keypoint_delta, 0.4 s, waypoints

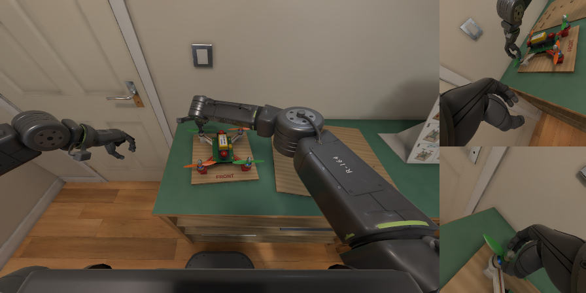R -87 464 503, 1 100 3, -14 -2 99, 25, tips 13 20 104, 20 58 105, 6 58 105, -8 34 54, -18 33 48. L -314 392 302, 0 100 0, -50 0 -87, 25, tips 13 -21 105, 20 -58 105, 6 -58 105, -8 -34 55, -18 -33 50. Base. Head 0 50. Camera 564, 0 77 64, 100 0 0

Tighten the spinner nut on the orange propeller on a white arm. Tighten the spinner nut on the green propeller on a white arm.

R500442500501501496499501505t499500500i500500500m500500500r500500501l500500501 L500500500501500500501500500t500500500r500500499l500500499 B500500500
